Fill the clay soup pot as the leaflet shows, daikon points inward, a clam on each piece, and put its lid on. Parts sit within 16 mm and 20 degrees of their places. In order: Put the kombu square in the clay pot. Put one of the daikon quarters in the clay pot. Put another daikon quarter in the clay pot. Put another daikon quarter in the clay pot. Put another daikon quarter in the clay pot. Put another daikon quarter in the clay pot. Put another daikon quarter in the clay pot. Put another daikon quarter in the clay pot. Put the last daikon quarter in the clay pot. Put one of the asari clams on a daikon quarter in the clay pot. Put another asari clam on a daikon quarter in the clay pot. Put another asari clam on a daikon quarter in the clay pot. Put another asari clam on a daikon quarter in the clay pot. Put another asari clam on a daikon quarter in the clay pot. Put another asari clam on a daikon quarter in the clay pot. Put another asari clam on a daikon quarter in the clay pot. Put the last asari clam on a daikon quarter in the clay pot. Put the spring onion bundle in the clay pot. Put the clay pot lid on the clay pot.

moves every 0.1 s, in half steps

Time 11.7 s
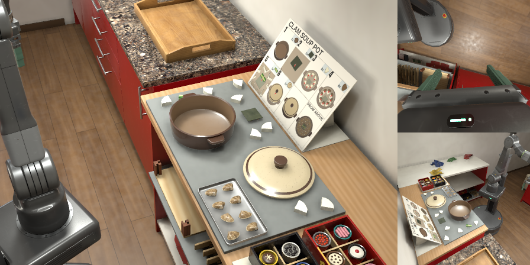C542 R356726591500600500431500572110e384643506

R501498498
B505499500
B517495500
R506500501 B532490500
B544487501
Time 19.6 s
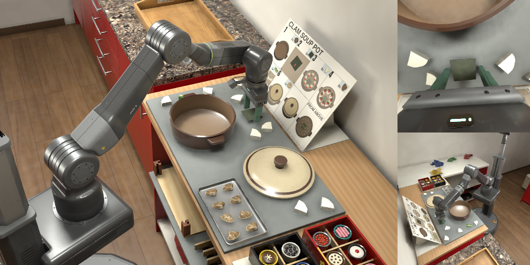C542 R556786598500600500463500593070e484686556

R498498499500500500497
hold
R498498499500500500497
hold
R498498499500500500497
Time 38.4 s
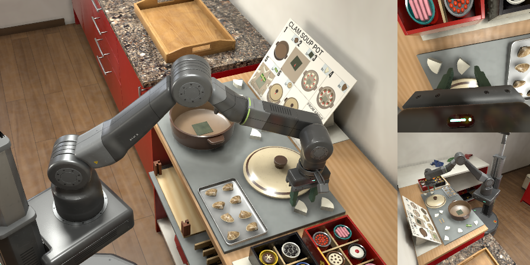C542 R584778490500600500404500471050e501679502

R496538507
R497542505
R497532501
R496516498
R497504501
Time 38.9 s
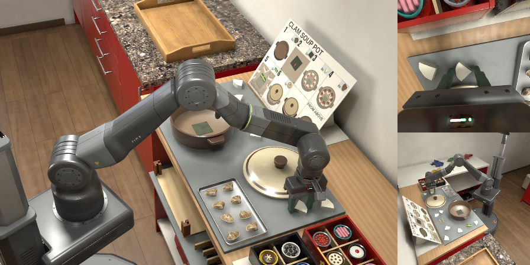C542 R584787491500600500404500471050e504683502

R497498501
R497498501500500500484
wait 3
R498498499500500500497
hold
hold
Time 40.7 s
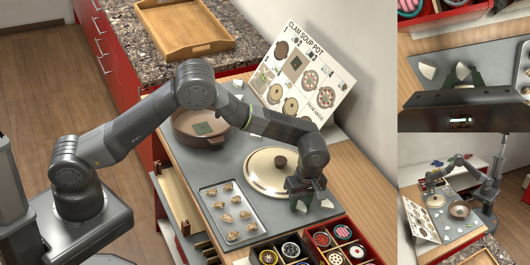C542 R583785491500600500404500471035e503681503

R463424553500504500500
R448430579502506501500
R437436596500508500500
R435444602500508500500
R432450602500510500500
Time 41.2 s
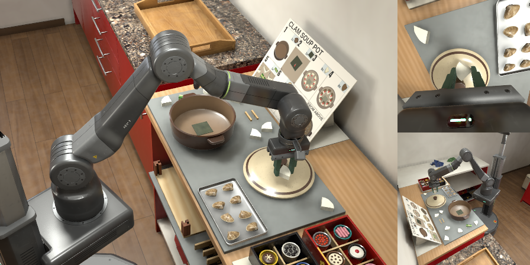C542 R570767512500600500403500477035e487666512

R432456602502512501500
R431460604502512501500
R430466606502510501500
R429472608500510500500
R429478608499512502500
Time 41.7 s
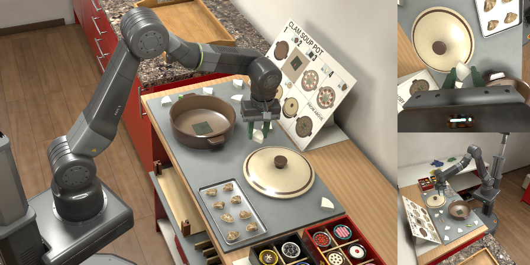C542 R551757540500600500401500487035e470657522

R428486610502512501500
R431496609502510501500
R430514606502510501500
R435534602500510500500
R443562584500508500500
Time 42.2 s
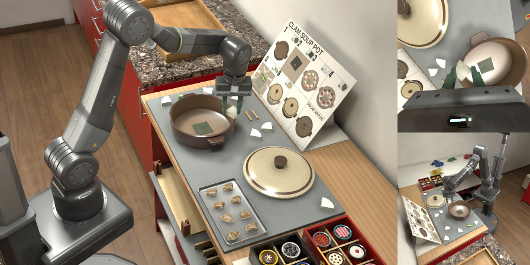C542 R533759569500600499400500498035e461655533

R458586562502506501500
R477594533502504501500
R490586511
R496564498
R499542497
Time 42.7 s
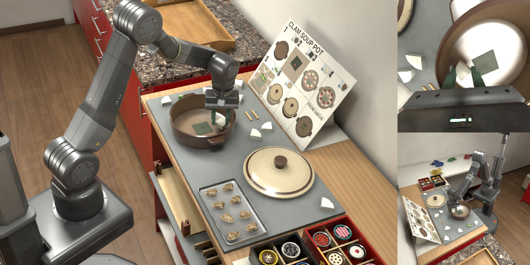C542 R527782578500600500400500501035e466663543

R499522497
hold
hold
hold
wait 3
R501498498
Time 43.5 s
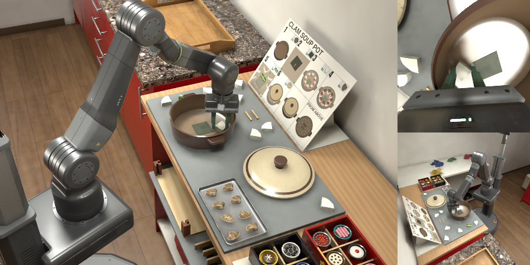C542 R527784578500600500400500501035e467664544

hold
hold
hold
R498498499500502500510
R498498499500502500506
hold
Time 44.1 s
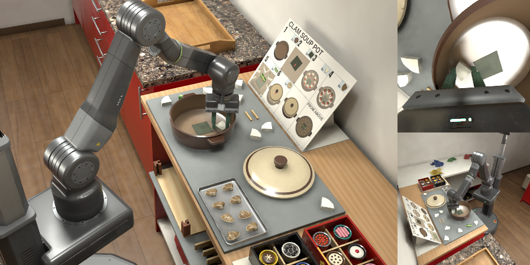C542 R527784578500600500400500501044e467664544

hold
hold
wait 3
R498464499
R499426497500498500500
R504408497501494498500
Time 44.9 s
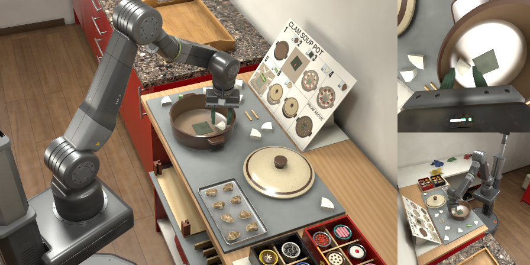C542 R527777578500600500400500501041e464661541

R516414495500490500503
R549436486500476500500
R585462477500460500500
R604498471500450500500
R604526471500448500500
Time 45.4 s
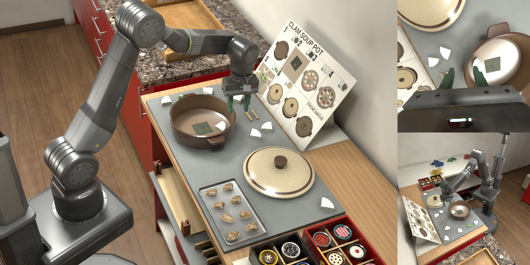C542 R544763574500600500404500473044e470662538

R581548475500456500500
R553558484501468498500
R524554492499482497500
R505540498
R497520501
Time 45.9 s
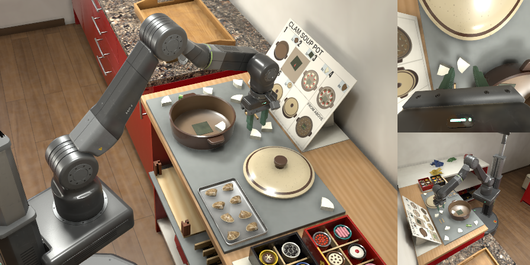C542 R557777570500600500413500450044e482672540

hold
hold
R498520499500498500500
R498540499
R498542499500498500500
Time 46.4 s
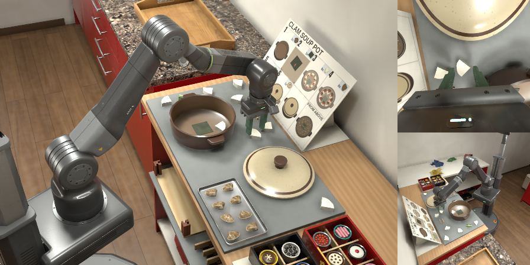C542 R557782570500600500414500449044e484674542

R498532499
R498518499
R497504501
hold
R498498499500500500490
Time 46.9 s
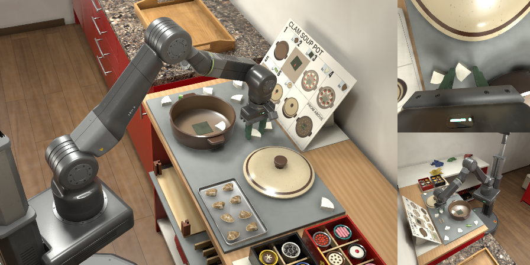C542 R557787570500600500414500449044e485676543

R498498499
hold
hold
hold
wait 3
R497464501500500500497
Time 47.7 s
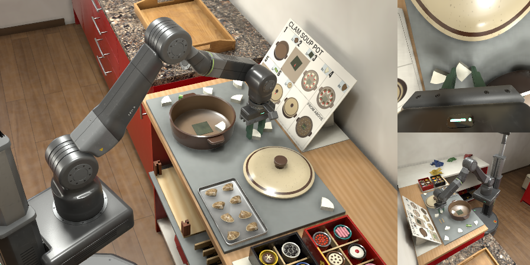C542 R557787570500600499414499449035e485676543

R492428503500498500508
R475402510501492498500
R455398523500488500500
R431412537500486500500
R410440547500484500500
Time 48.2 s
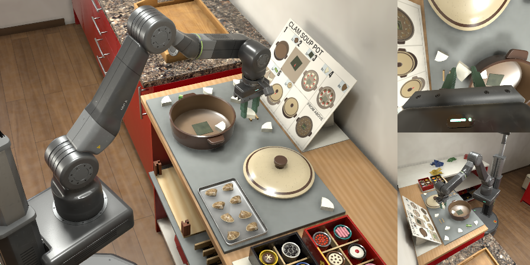C542 R548764575500600500418500442035e472665539

R398476554500482500500
R398508557499482502500
R414546547501486503500
R437574534502488501500
R465584516
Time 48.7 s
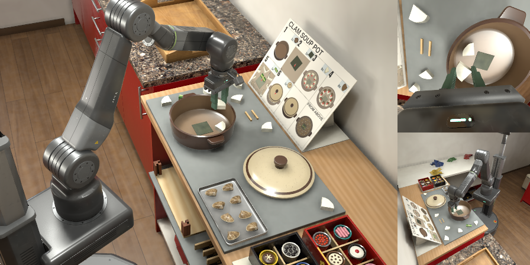C542 R524770588500600500428500431035e461660544

R487576505500496500500
R496558498
R498540499
R498520499
hold
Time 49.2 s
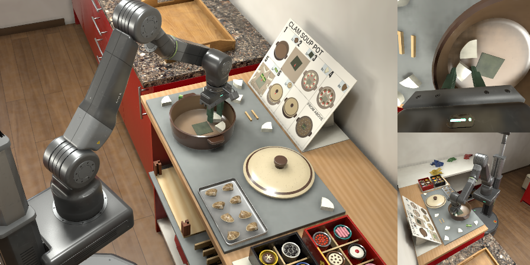C542 R523784589500600500429500430035e464665549

hold
hold
R501498498500500500510
R501498498500500500506
hold
R498498499
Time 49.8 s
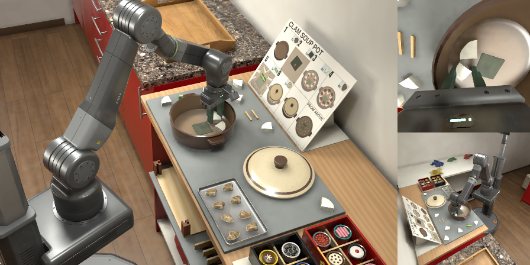C542 R523784589500600500429500430045e465665549

hold
hold
hold
hold
R498466499
R500432500
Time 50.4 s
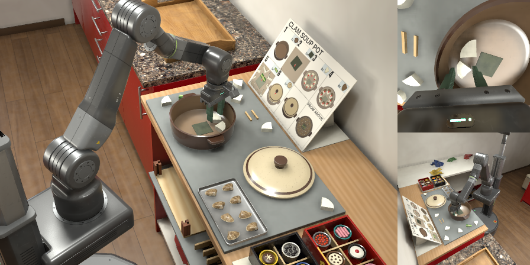C542 R523780589500600500429500430041e464664548

R503406508500502500500
R507400521500504500509
R517412551500506500500
R528436579500508500500
R536466598500508500500
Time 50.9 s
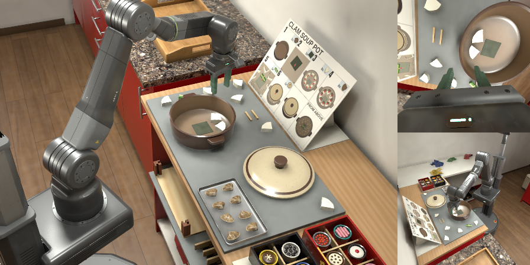C542 R528758602500600500425500434050e460662547

R539490606500508500500
R540506609500510500500
R539516606502510501500
R536524598502508501500
R533528587501506498500
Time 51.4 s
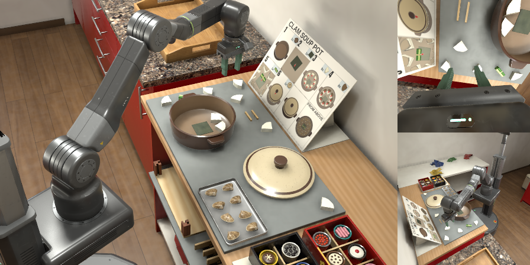C542 R538762630499600499420499440050e470684567

R526530570501504498500
R518528549
R510516525
hold
R499498497
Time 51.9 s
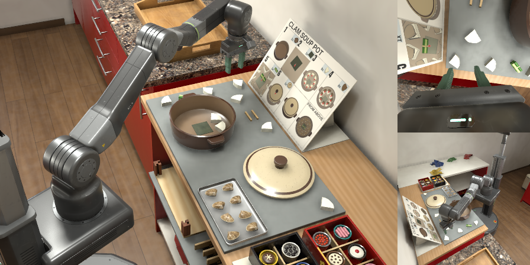C542 R541766640500600499419499441050e475699576

hold
hold
hold
B504500500
B513499500
B522499500
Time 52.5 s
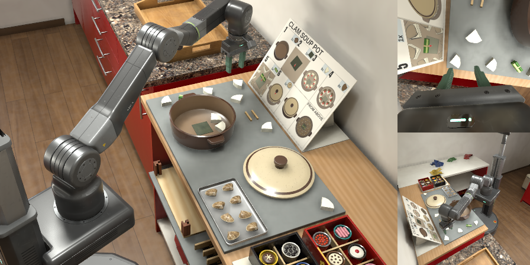C542 R543766641500600500419500441050e476699577

B522499500
hold
hold
hold
hold
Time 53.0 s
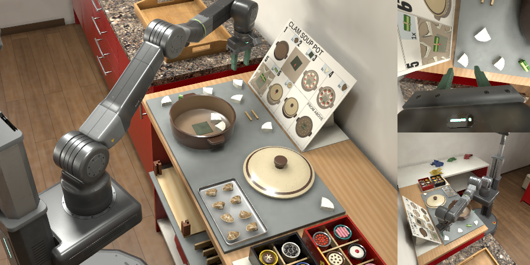C542 R547766644500600500419500441050e480698581

hold
hold
hold
R499502497
R500526500
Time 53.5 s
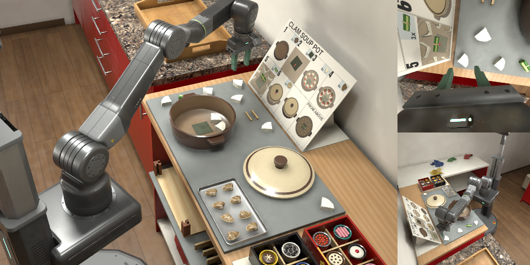C542 R547767645500600500419500441050e481699581

R500550500
R500552500
R501536498
R499518497
hold
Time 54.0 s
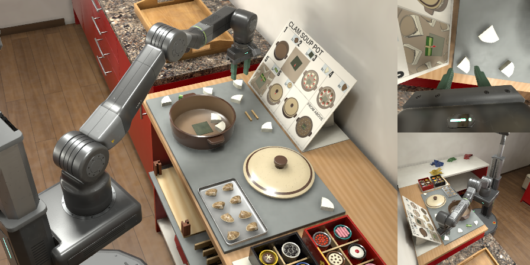C542 R548778645500600500419500441050e482702582

hold
R499520497
R501540498
R501544498
R498530499
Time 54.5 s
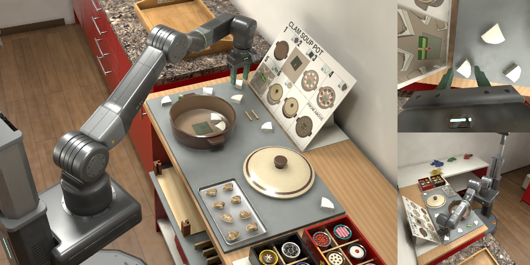C542 R548785645500600499419499441050e482705583

R498514499
R499504497
hold
R499498497501502498484
hold
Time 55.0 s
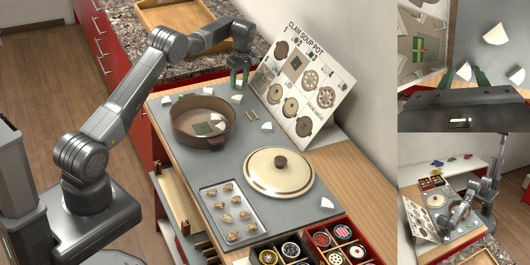C542 R548787645500600500419500441050e482705583

R498498499500500500500
hold
hold
hold
hold
hold
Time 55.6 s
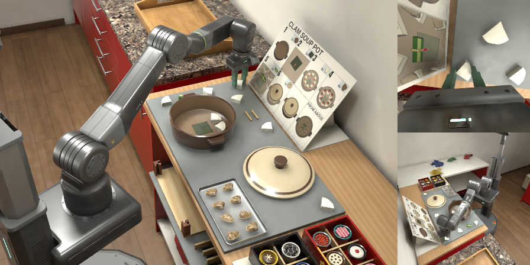C542 R548787645500600500419500441035e482705583

R495466491500500500497
R489432481500498500508
R474416458
R457424432500496500500
R447436414
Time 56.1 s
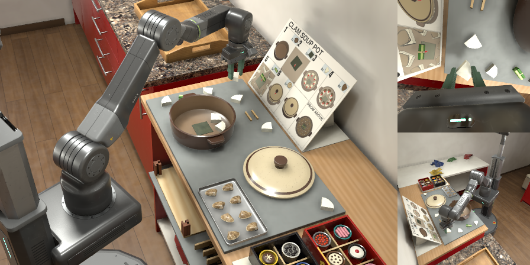C542 R541770635501600500421501439035e477688575

R440454404500496500500
R437472398499494502500
R436482395499494502500
R436490395499494502500
R435496397500494500500
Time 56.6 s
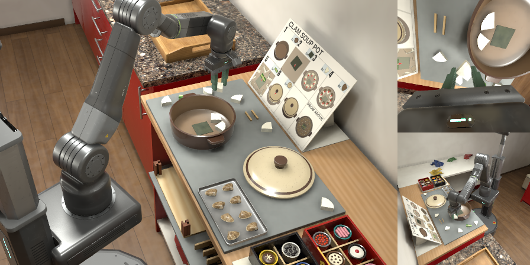C542 R525764607500600501424500435035e464663555

R435504397498492499500
R435510397497494501500
R435518397499494502500
R437526398
R440534404500496500500
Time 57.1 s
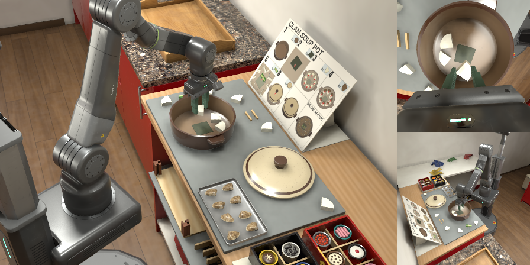C542 R508769579500600501427501432035e453650538

R447544414498496499500
R458552435
R472554457499498502500
R486548478
R495536491
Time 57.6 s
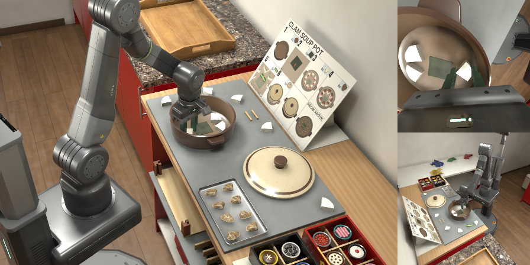C542 R500783566500600500429500430035e452650536

R498520499
R498506499
hold
hold
R500498500500500500510
R500498500500500500506
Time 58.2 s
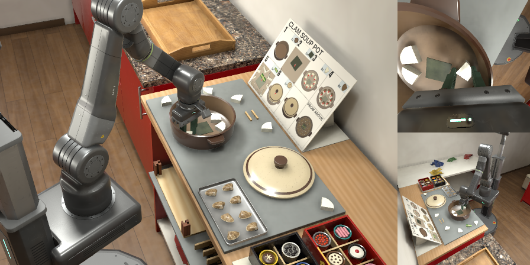C542 R500784566500600500429500430035e454651538

hold
hold
hold
hold
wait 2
R498466499
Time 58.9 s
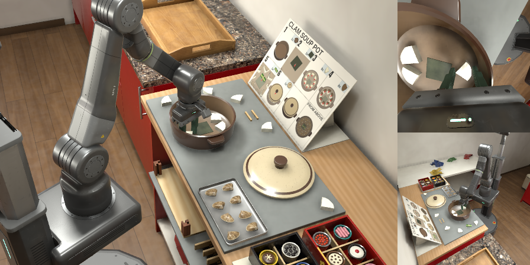C542 R500784566500600500429500430041e454651538

R501434498
R509422491
R523430480500502500500
R552446461
R579462443500504500509
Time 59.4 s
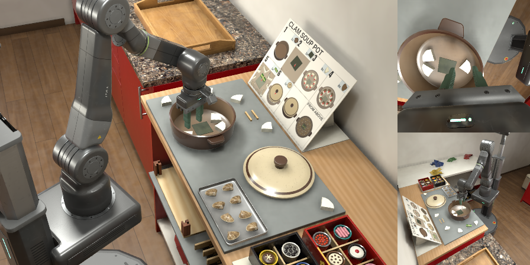C542 R506767562500600500428500431041e448646527

R593478432500506500500
R597488430498506499500
R597494430498506499500
R597498430498506499500
R598502428500506500500
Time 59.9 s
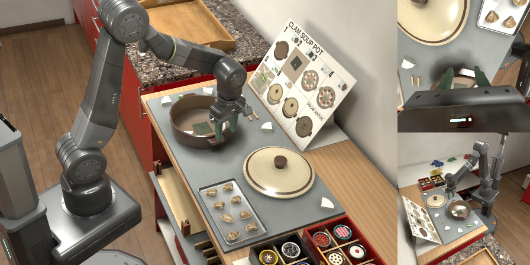C542 R532764544499600500424500435050e461649524

R598504428501506498500
R597506430499508497500
R594508430498508499500
R594510430498508499500
R597510430499508497500
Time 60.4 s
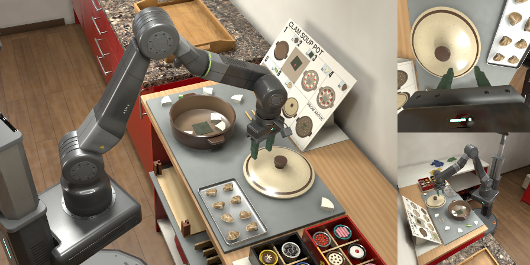C542 R559766525499600500420499440050e481658519

R596510431499506497500
R594512430500506500500
R594514430500506500500
R594514430499506497500
R591514433499506497500
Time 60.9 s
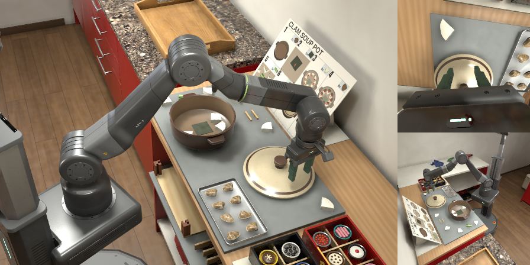C542 R586770506499600500417500445050e501674512

R585516437
R573518447500504500500
R556520458
R532524476
R512524490499500497500
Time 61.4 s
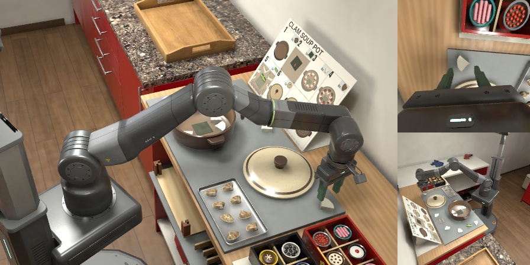C542 R604776494499600500415499447050e516691507

R500514500
hold
hold
R497498501
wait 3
R495498502
hold
